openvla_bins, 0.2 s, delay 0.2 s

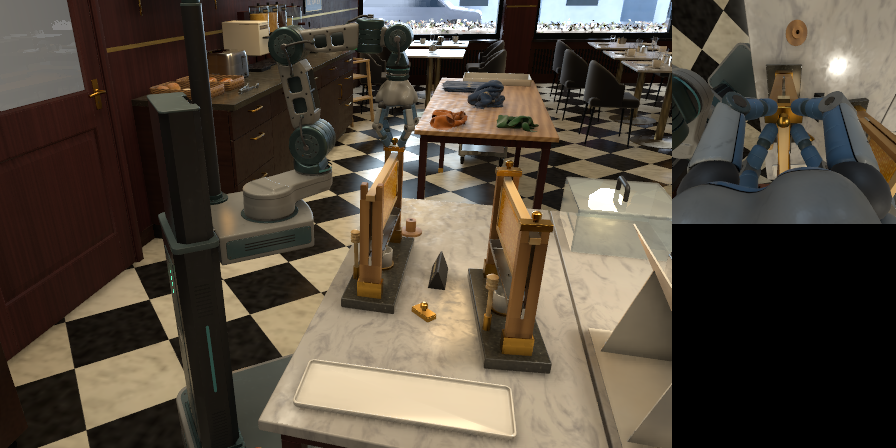R 161 -231 1438, 1 91 41, 50 35 -79, 33, tips 0 -25 157, 26 0 157, 0 27 157, -26 0 158. Base. Camera 712, -1 -91 -41

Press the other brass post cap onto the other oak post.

141 124 107 126 136 126 52 128 128 128 128 128 128 128 128 128 128 128 128 128 128 128
